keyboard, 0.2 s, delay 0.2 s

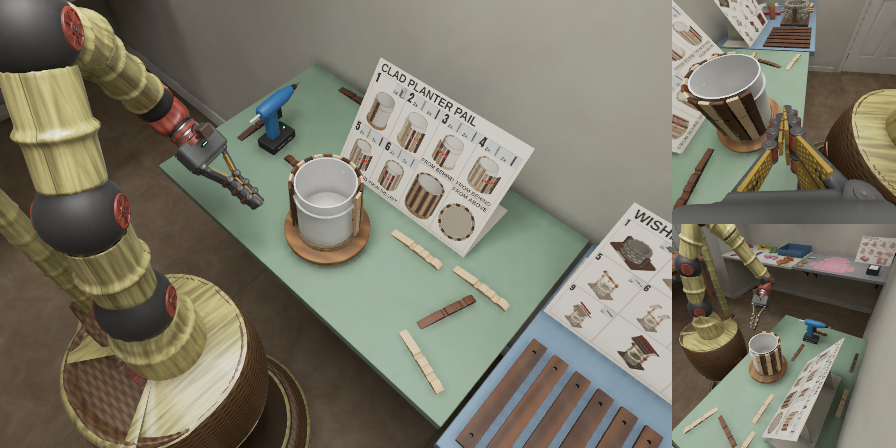R -172 820 607, 69 58 -44, -54 1 -84, 0. Base. Camera 1001, 0 83 55, 100 0 0

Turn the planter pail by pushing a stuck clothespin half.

> d21 r11 w3 i10 e8 j10
